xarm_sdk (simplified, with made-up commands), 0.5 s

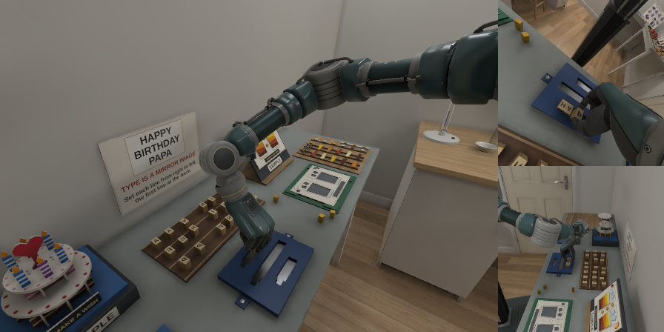R 445 -127 847, 13 -4 -99, -95 29 -14, 8, tips 15 30 124, 16 63 125, 6 44 63, -10 42 56, -22 42 51. Base. Camera 344 265 1284, 24 -84 -49, -96 -28 1
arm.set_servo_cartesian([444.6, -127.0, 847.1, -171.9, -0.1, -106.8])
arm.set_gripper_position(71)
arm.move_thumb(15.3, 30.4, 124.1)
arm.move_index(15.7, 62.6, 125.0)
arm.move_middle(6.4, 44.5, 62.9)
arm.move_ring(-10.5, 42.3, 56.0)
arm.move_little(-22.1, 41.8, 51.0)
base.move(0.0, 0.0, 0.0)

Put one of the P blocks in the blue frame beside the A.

arm.set_servo_cartesian([444.9, -127.4, 845.7, -171.9, -0.1, -106.9])
arm.set_gripper_position(0)
arm.move_thumb(17.3, 41.4, 121.1)
arm.move_index(17.5, 52.7, 121.9)
arm.move_middle(6.4, 45.4, 62.9)
arm.move_ring(-10.6, 42.4, 55.6)
arm.move_little(-21.7, 41.8, 51.1)
